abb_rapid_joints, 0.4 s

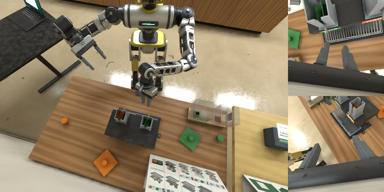R joints 48 60 -2 117 102 -98 -8, 401 -255 378, 41 58 -71, 82 -58 0, 78. L joints 77 6 -62 78 46 -100 20, 565 4 236, 44 2 -90, -55 -78 -29, 30. Torso joints 368. Base. Camera 814 6 933, -38 -2 -92, -4 100 -1
T_ROB_R: MoveAbsJ [48.1,60.3,-2.5,117.2,101.8,-97.7,-7.5], vmax, fine, tool0;
T_ROB_R: g_MoveTo 77.6;
T_ROB_L: MoveAbsJ [76.7,6.0,-62.3,78.0,45.8,-100.3,19.9], vmax, fine, tool0;
T_ROB_L: g_MoveTo 30.1;
Set_torso [367.9];
Set_base [0.0,0.0,0.0];

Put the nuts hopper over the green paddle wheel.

T_ROB_L: MoveAbsJ [81.7,11.0,-67.2,66.4,52.2,-104.7,-12.8], vmax, fine, tool0;
T_ROB_L: g_MoveTo 34.1;
Set_base [0.2,0.0,0.0];
